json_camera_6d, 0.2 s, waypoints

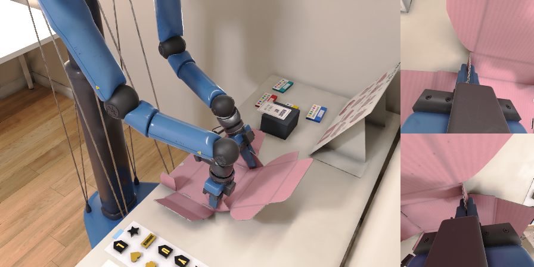R 45 209 1141, -10 72 69, -56 53 -63, 6. L 179 97 1283, 47 84 28, -56 53 -64, 6. Base. Camera 937, 0 -77 -64
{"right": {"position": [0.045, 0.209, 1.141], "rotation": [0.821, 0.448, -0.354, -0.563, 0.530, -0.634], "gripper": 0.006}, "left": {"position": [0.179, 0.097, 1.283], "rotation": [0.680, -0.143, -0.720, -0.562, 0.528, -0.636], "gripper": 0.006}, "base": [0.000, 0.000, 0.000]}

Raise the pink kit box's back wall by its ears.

{"right": {"position": [0.046, 0.209, 1.142], "rotation": [0.820, 0.450, -0.353, -0.564, 0.531, -0.633], "gripper": 0.000}, "left": {"position": [0.180, 0.097, 1.283], "rotation": [0.675, -0.151, -0.722, -0.562, 0.529, -0.636], "gripper": 0.026}, "base": [0.000, 0.000, 0.000]}
